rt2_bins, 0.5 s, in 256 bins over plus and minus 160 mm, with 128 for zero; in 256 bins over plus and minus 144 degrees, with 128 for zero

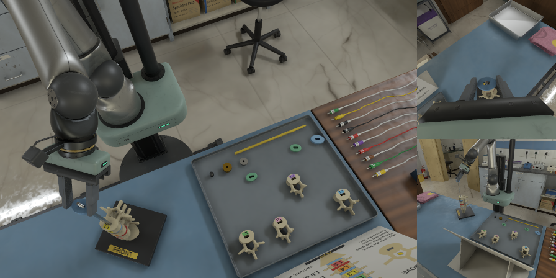R 462 -96 341, 50 -39 -77, -62 -78 0, 44. Base. Camera 732 114 904, -47 12 -87, 37 92 -7

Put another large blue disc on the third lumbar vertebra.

0 128 128 47 128 128 128 175 128 128 128
